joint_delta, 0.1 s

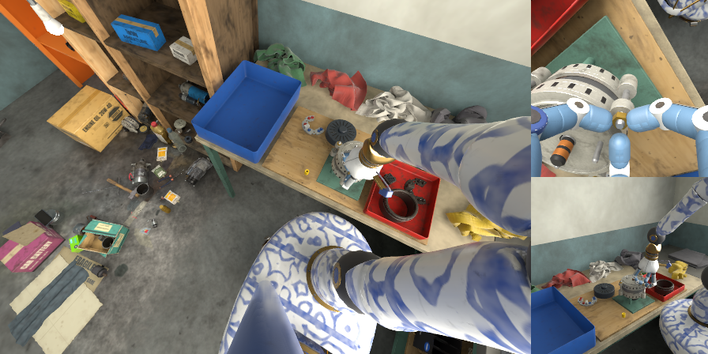R joints -17 -4 -1 143 -6 31 -93, 349 72 141, 19 0 -98, -40 91 -7, 15, tips 0 -15 132, 14 8 132, -14 8 133. Torso joints 510. Base. Camera -8 179 711, 36 19 -91, 48 -88 0

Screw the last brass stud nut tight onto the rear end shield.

R481504480505498488197492t500504500i496498500m504497500 B500500500
